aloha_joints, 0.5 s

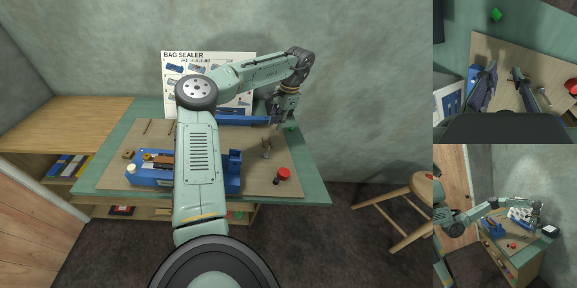R joints -11 106 93 74 -107 -92 15, 765 -272 75, -1 1 -100, -98 -21 1, 30. Torso joints 610. Base. Camera 236 -3 519, 69 -2 -73, -4 -100 0
[-0.190, 1.848, 1.631, 1.291, -1.861, -1.602, 0.266, 0.25, 0.610, 0.000, 0.000, 0.000]

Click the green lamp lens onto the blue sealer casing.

[0.144, 1.768, 1.689, 0.830, -1.796, -1.621, 0.394, 0.25, 0.610, 0.000, 0.000, 0.000]
